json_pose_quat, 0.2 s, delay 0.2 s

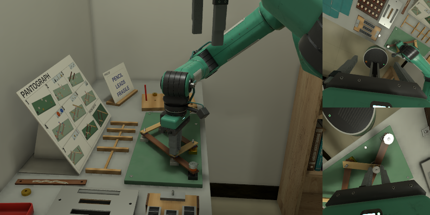R 498 -136 849, 1 0 -100, 63 78 0, 23. L 493 74 1237, 0 0 -100, 0 -100 0, 110. Base. Camera 723 698 1361, -20 -90 -40, -98 21 0
{"right": {"position": [0.498, -0.136, 0.849], "rotation": [0.003, 0.334, 0.943, 0.002], "gripper": 0.023}, "left": {"position": [0.493, 0.074, 1.237], "rotation": [0.001, -1.000, 0.000, 0.001], "gripper": 0.110}, "base": [0.000, 0.000, 0.000]}

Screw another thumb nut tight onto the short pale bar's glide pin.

{"right": {"rotation": [0.003, 0.283, 0.959, 0.001], "gripper": 0.015}}
